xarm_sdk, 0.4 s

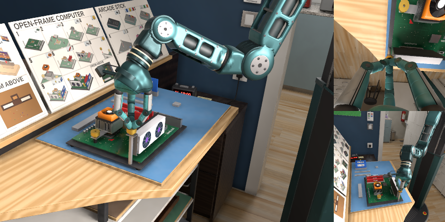R 496 108 144, 1 0 -100, -81 -58 -1, 0, tips 0 -6 152, 6 3 152, -6 3 152. Base. Camera 478 946 563, -8 -91 -41, -100 5 7
arm.set_servo_cartesian([495.5, 107.8, 144.3, -179.5, 0.0, -54.3])
arm.set_gripper_position(0)
arm.move_thumb(0.0, -6.2, 151.9)
arm.move_index(6.0, 3.5, 151.8)
arm.move_middle(-5.8, 3.3, 151.8)
base.move(0.0, 0.0, 0.0)

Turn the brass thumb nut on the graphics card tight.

arm.set_servo_cartesian([493.6, 108.3, 149.7, -180.1, 0.1, -60.2])
arm.set_gripper_position(79)
arm.move_thumb(0.0, 9.8, 142.3)
arm.move_index(-16.0, -8.5, 137.7)
arm.move_middle(15.1, -8.6, 137.3)
